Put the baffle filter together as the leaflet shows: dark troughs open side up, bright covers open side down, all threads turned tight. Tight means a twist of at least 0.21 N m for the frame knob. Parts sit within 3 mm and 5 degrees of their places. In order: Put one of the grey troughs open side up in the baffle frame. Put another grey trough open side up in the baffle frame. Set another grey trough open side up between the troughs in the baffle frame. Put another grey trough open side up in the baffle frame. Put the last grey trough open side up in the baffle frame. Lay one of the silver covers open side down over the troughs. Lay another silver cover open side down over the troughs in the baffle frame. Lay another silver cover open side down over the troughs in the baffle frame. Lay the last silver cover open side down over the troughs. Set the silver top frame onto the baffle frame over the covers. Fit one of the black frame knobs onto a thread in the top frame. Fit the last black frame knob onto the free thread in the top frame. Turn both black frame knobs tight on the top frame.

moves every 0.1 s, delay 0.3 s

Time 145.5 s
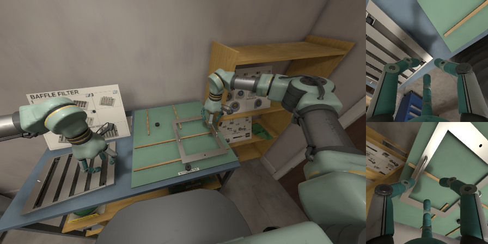C543 R537616375500600500403500474058t500463647i532519647m468519647e584546327 L422609310499600500600501509037t500526647i523487646m477486647e363543266

hold
hold
hold
hold
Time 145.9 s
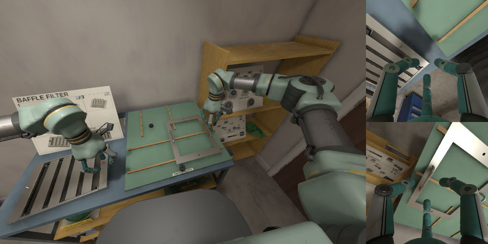C543 R537616375500600500403500474058t500463647i532519647m468519647e588546327 L423609310500600500600500509037t500526647i523487646m477486647e366543269

hold
hold
L499499498
hold
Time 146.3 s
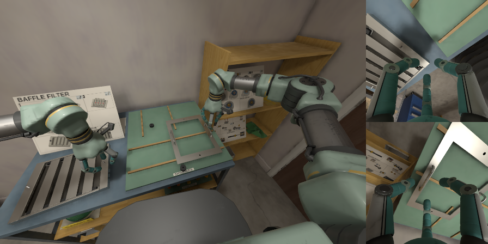C543 R538616375500600500403500474058t500463647i532519647m468519647e588546327 L423609311500600500600500509037t500526647i523487646m477486647e366543269

hold
hold
R498499501t500506500i496497500m504497500 L503499501
R495499503500499500500i491495500m509495500 L506499504
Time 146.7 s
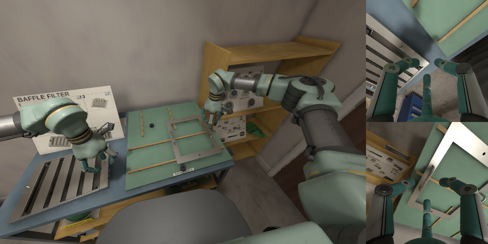C543 R538616376500600500403500474058t500463647i532519647m468519647e588546327 L423609311500600500600500509037t500526647i523487646m477486647e367543269

R492499504500498500500t500506500i496498500m504497500 L515500512500499500500
R493499503t500506500i495498500m505497500 L525502521500497500500
R496499502t500503499i497498499m503499499 L539503532500496500500
Rt500506498i492495498m508496498 L550504541500495500500
